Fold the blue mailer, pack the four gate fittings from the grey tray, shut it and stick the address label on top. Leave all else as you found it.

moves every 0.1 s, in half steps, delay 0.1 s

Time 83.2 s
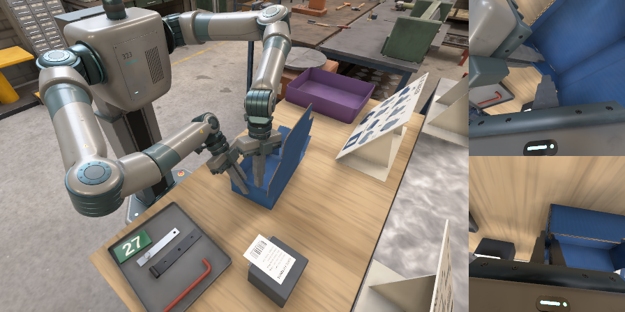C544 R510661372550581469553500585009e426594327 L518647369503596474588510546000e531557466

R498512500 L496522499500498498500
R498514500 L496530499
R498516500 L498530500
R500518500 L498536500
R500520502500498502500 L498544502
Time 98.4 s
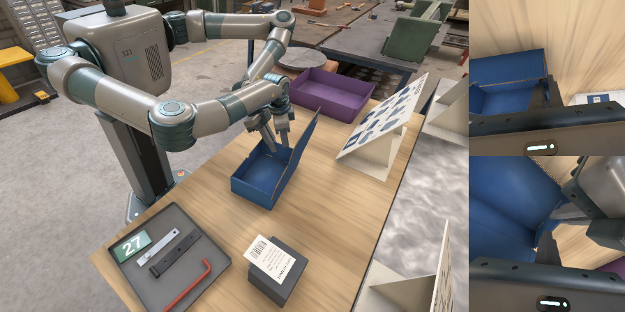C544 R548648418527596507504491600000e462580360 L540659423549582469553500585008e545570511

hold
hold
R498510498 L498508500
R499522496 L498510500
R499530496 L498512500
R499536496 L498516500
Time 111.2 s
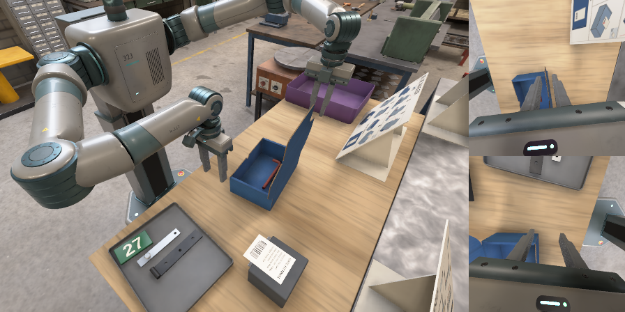C544 R479644375503600499423503564061e418576320 L568612419499600501585502447026e538540498

R342508433500514502500
R349508422500514502500
R357510410500514502500e314500476
R369514396500512502500
R382516386500512502500
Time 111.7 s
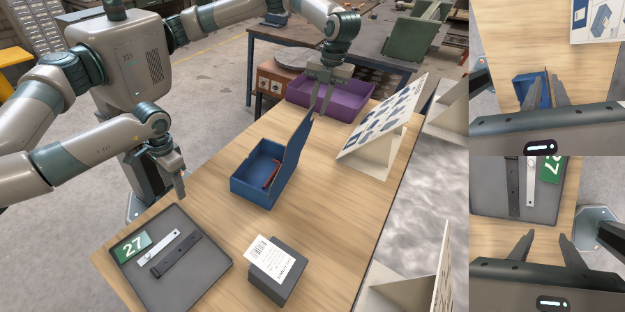C544 R449645359503600499430502571061e383577310 L568612419499600501585502447026e538540498

R390518377500512502500
R398518372500512502500
R407532379500512502500
R422558399498510500500
R445564427
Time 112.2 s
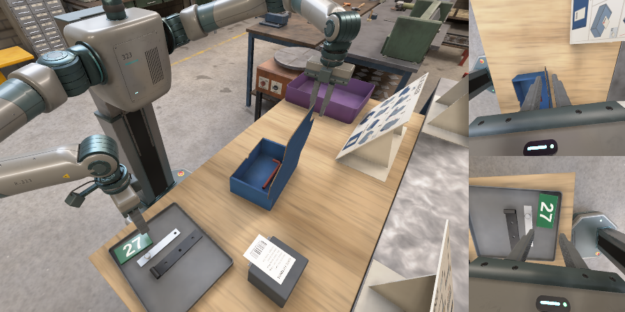C544 R428650334502600500436501577061e347578313 L568612419499600501585502447026e538539498

R467546458498504500500
hold
R497504496
R500500502498500500500
hold
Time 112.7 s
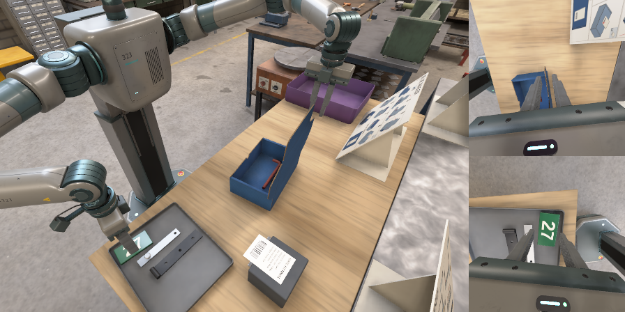C544 R423658326502600500438501578061e338579315 L568612419499600501585502447026e538539497

hold
R500530502500496500497
R502558502500494500500
R502568502500494500500e521514495
R502554502
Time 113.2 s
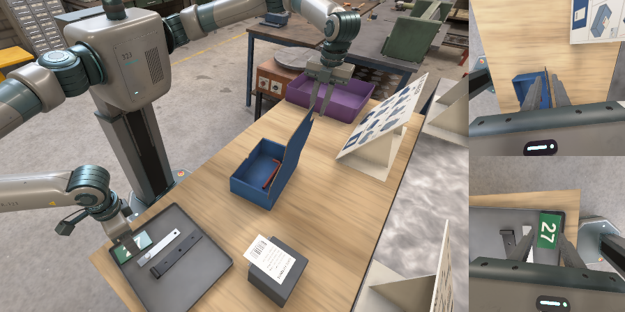C544 R424664326502600500436501577058e339580315 L568612419499600501585502447026e538539497

R497532507
R494518511
R494526511
R494534511
hold
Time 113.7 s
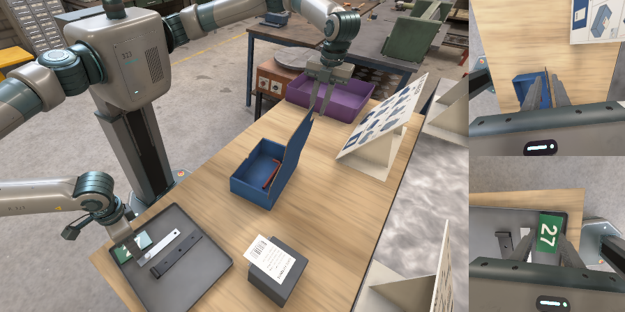C544 R424667327501600499435501576056e340581315 L568612419499600501585502447026e538539497

R493534509
R493534509500500498503
hold
R493534509
hold
hold
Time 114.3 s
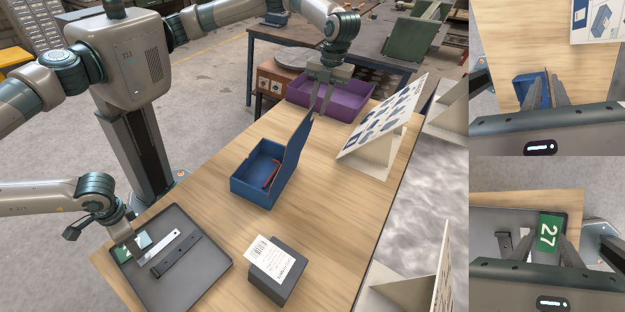C544 R424668327501600500435500576057e341581315 L568612419499600501585502447026e538540497

hold
R497526507
R499520508
R506516513
R513512520497502496497
R523512529
R529514532
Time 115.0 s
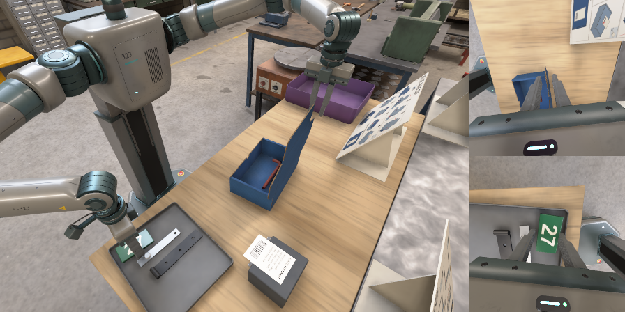C544 R424667328500600500435500576055e342582314 L568612419499600501585502447026e538540497

R524516527
R515518518
R507522509
R503526506
R503530506
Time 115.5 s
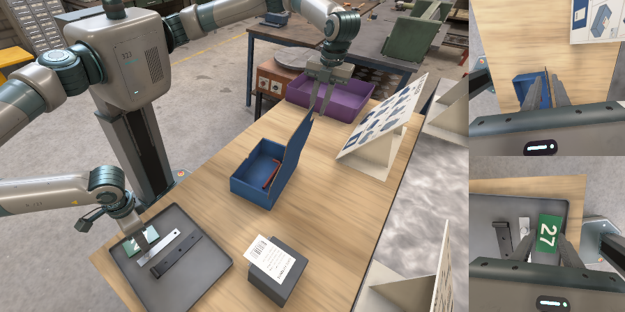C544 R428667331500600500435500576055e346582313 L568612419499600501585502447026e538539497

R503532506
hold
hold
R503526504
R502522502
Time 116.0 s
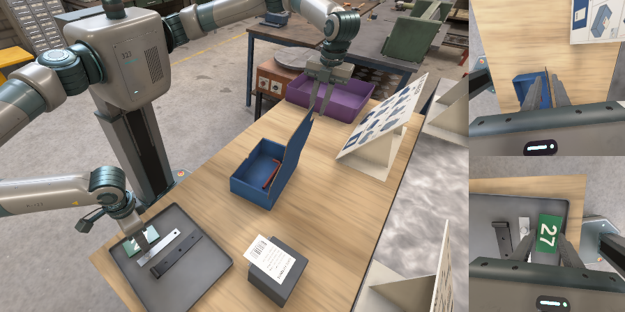C544 R428668331499600501435499576055e347583313 L568612419499600501585502447026e538540497

R506522499
R508520497
R507520495
hold
R506512497
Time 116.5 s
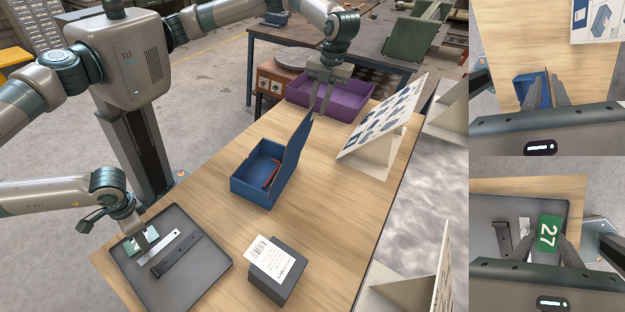C544 R428668331499600501435498576056e347583313 L568612419499600501585502447026e538540497

R506504497
hold
hold
hold
R500504500497500496500
hold
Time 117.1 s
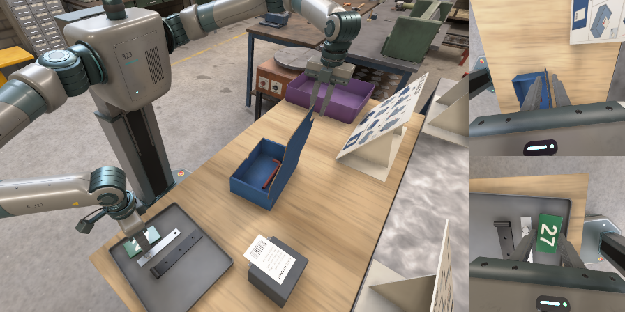C544 R429667331500600500435500576056e347583313 L568612419499600501585502447026e538539497

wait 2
R500498500
R500492500
R496488499
R492486499
R488490500
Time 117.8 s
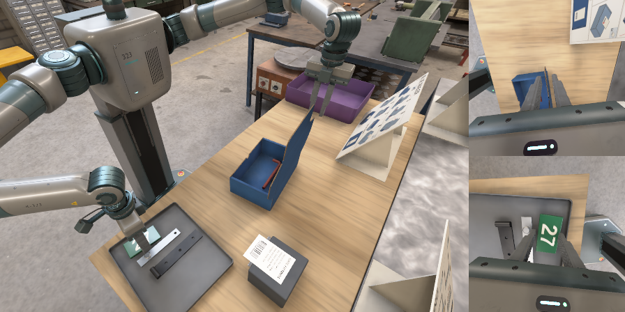C544 R429667330501600500435501576055e346582313 L568612419499600501585502447026e538539497

R488494500
R492498499
hold
R498500500
hold
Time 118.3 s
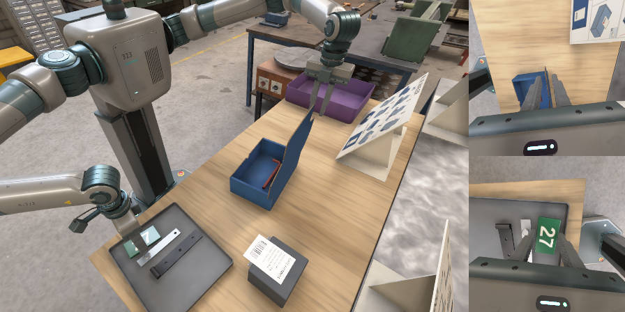C544 R427666330502600500435501576055e344582314 L568612419499600501585502447026e538539497

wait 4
R499498504
hold
hold
R498498502
hold
hold
R498502502
R499506504
R499510504
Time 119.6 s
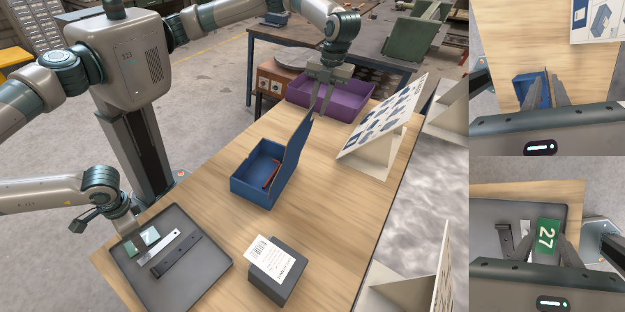C544 R427666330502600500435501576055e343582314 L568612419499600501585502447026e538539497

R499510504
R498510502
R498510502
hold
R498510502
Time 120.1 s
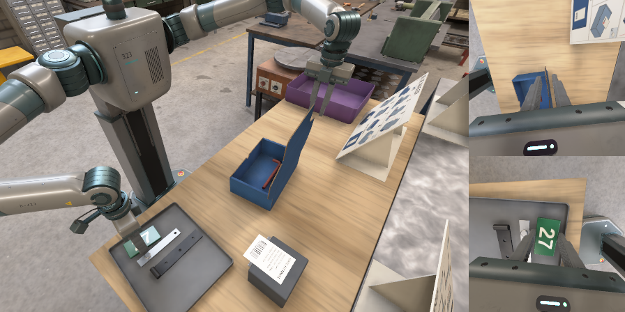C544 R427667330502600499435502576055e344582314 L568612419499600501585502447026e538539497

hold
hold
R498500502
R498490502502500502506
hold
hold
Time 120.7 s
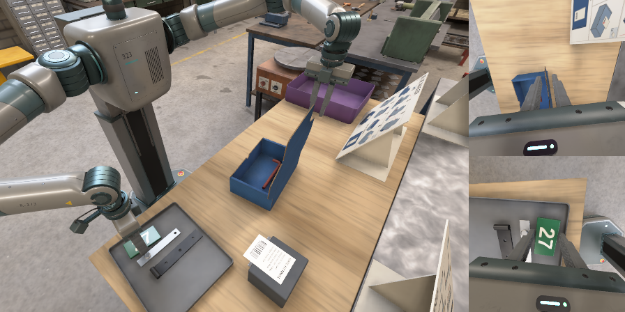C544 R427667330502600499435502576060e344582314 L568612419499600501585502447026e538539497

hold
R499496504
R499502504
R499508504
R500512502
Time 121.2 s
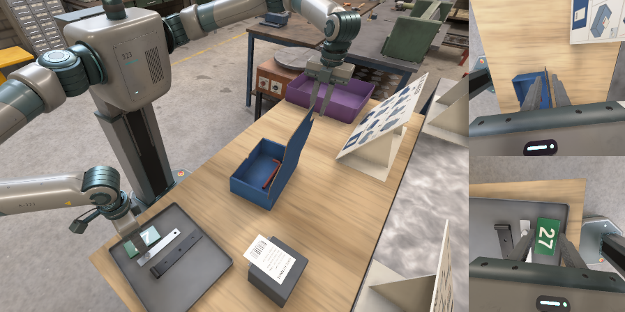C544 R427667330502600499435502576060e343582314 L568612419499600501585502447026e538539498

R498514502
hold
hold
hold
hold
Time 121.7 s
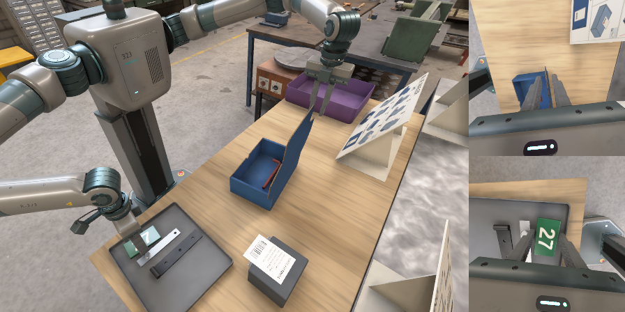C544 R427668330502600499435502576060e344583314 L568612419499600501585502447026e538539497

R499500504
R499496504
R499494504
R496494503502500500497
R491494497500500500500
R487496494
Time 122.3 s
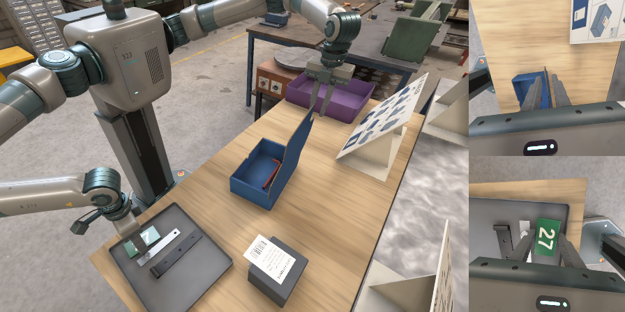C544 R426668330502600499435502576057e344583314 L568612419499600501585502447026e538539497

R489498494
R491500495
R496504499
R498508500
hold
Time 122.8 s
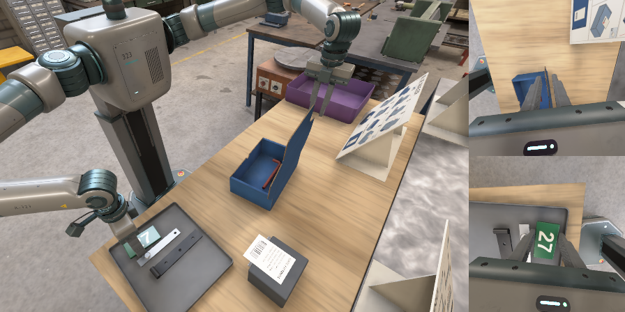C544 R425668329502600499435502576057e341582315 L568612419499600501585502447026e538539497

hold
hold
hold
R501498504500500500460
R501498504500500500460
R501498504500500500460
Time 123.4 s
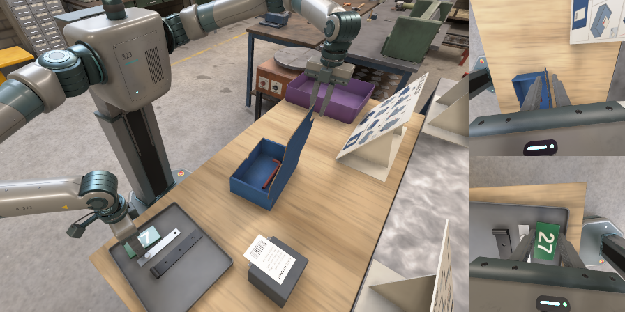C544 R425669329502600499435502576054e342583315 L568612419499600501585502447026e538539497

R500498502500500500490
R505470503500496500490
R513422504500490500490e509472495
R546394511500484500500e545472487
R590400519500480502500e593476476
R629426527500480502500e645488472
